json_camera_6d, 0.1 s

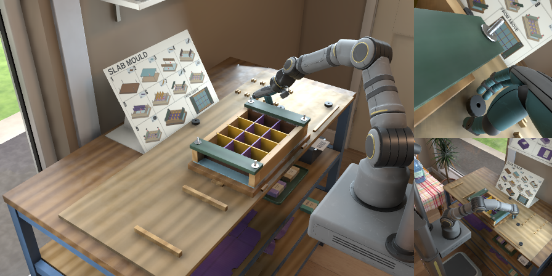R 195 -94 1658, 1 83 56, -92 -22 34, 40, tips 13 13 104, 20 65 105, 5 65 105. Base. Camera 879, -1 -83 -56
{"arm": {"position": [0.195, -0.094, 1.658], "rotation": [-0.403, 0.516, -0.756, -0.915, -0.221, 0.337], "gripper": 0.040, "thumb": [0.013, 0.013, 0.104], "index": [0.020, 0.065, 0.105], "middle": [0.005, 0.065, 0.105]}, "base": [0.000, 0.000, 0.000]}

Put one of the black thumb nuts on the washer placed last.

{"arm": {"position": [0.194, -0.094, 1.658], "rotation": [-0.403, 0.516, -0.756, -0.915, -0.221, 0.337], "gripper": 0.034, "thumb": [0.013, 0.017, 0.104], "index": [0.020, 0.061, 0.105], "middle": [0.005, 0.062, 0.105]}, "base": [0.000, 0.000, 0.000]}
